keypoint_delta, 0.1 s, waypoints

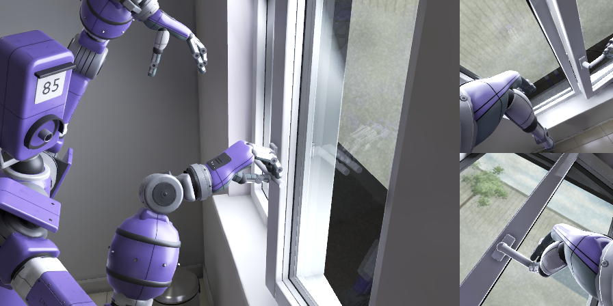R 71 421 793, 76 54 35, 50 -84 22, 4, tips 15 37 124, 21 56 125, 4 56 125, -12 56 122. L -123 281 1042, 0 100 0, -96 0 -26, 96, tips 15 12 123, 21 -106 124, 4 -106 125, -13 -107 122. Camera 1799, 0 43 90, 100 1 0

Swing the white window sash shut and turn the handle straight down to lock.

R530503523511491491506497488t500501500i500500500m500500500r500500500 L500500500
